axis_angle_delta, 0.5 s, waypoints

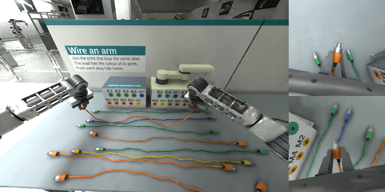R 540 -274 108, 28 -36 -89, -80 -61 0, 20. L 536 392 110, 25 39 -89, 84 -54 0, 20. Base. Head 3 36. Camera 127 4 498, 81 4 -59, 5 -100 0

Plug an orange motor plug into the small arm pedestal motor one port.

right position: 0.7 9.0 -1.6; rotation: 0.00 0.00 1.00 33.5; gripper: 0.0
left position: 0.7 -8.3 -1.7; rotation: 0.01 -0.01 -1.00 34.9; gripper: 0.0
base: 0.0 0.0 0.0
